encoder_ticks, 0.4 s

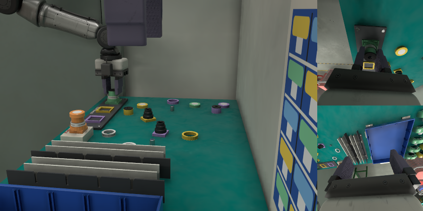R joints 28 46 -50 121 50 -98 57, 385 -229 280, 0 0 -100, 0 -100 0, 94. L joints -36 17 10 105 21 -72 78, 156 391 52, 0 0 -100, 99 -12 0, 29. Torso joints 604. Base. Camera 467 -595 302, -15 95 -29, 99 16 -1
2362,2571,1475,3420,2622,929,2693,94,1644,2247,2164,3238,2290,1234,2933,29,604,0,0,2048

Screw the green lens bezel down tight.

2362,2573,1475,3421,2623,929,2692,94,1634,2403,2019,3234,2337,1311,2624,19,604,0,0,2048
